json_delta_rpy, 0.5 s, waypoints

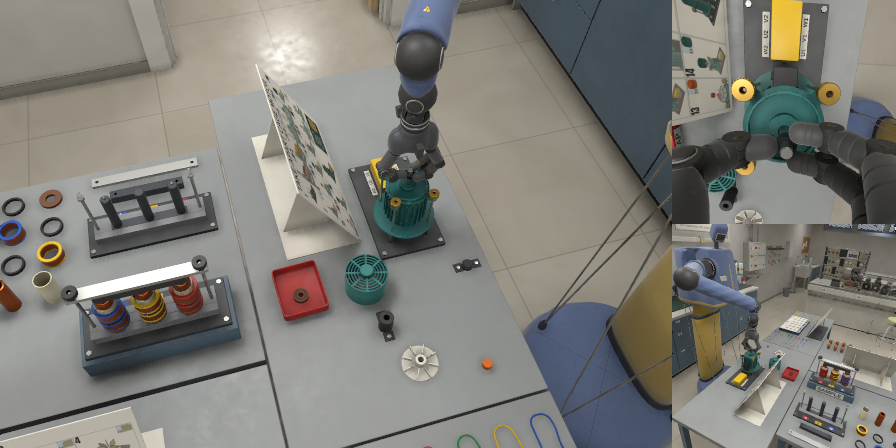R 631 -345 204, -3 0 -100, -100 1 3, 9, tips 0 -18 159, 15 14 160, -15 14 160. Base. Camera 1033 484 1357, -15 -54 -83, -96 27 0

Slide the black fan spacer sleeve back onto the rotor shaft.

{"arm": {"position": {"x": 0.0, "y": 0.0, "z": -23.2}, "rotation": {"roll": 0.0, "pitch": -0.1, "yaw": 0.0}, "grip": 0.04, "thumb": {"thumb_x": 0.0, "thumb_y": 0.9, "thumb_z": -0.8}, "index": {"index_x": 0.0, "index_y": -1.0, "index_z": -0.7}, "middle": {"middle_x": 0.0, "middle_y": 0.0, "middle_z": -0.6}}}
